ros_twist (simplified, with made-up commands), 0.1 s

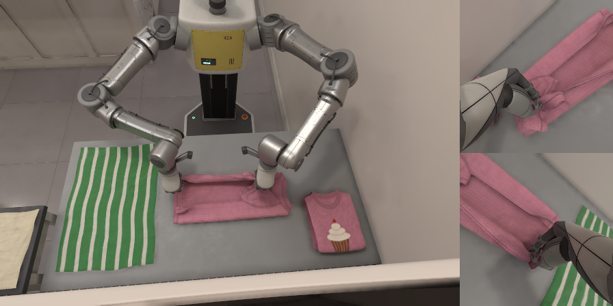R 641 -177 856, -46 -1 -89, 89 3 -46, 0, tips 19 52 132, 28 61 137, 5 58 136, -11 52 131. L 657 147 901, -42 1 -91, -91 2 42, 0, tips 19 -51 131, 22 -64 137, 5 -58 135, -11 -54 132. Base. Camera 1014 -6 1844, -44 4 -89, 4 100 3

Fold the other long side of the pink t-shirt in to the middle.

right_twist: {linear: {x: 0.019, y: -0.005, z: -0.017}, angular: {x: -0.04, y: 0.13, z: -0.01}}
right_gripper: {position: 0.001}
right_thumb: {thumb_x: 0.000, thumb_y: 0.000, thumb_z: 0.000}
right_index: {index_x: 0.000, index_y: 0.000, index_z: 0.000}
right_middle: {middle_x: 0.000, middle_y: 0.000, middle_z: 0.000}
right_ring: {ring_x: 0.000, ring_y: 0.000, ring_z: 0.000}
left_twist: {linear: {x: 0.058, y: 0.006, z: -0.046}, angular: {x: 0.01, y: 0.14, z: -0.13}}
left_gripper: {position: 0.000}
left_thumb: {thumb_x: 0.000, thumb_y: 0.000, thumb_z: 0.000}
left_index: {index_x: 0.000, index_y: 0.000, index_z: 0.000}
left_middle: {middle_x: 0.000, middle_y: 0.000, middle_z: 0.000}
left_ring: {ring_x: 0.000, ring_y: 0.000, ring_z: 0.000}
cmd_vel: {linear: {x: 0.000, y: 0.000}, angular: {z: 0.00}}
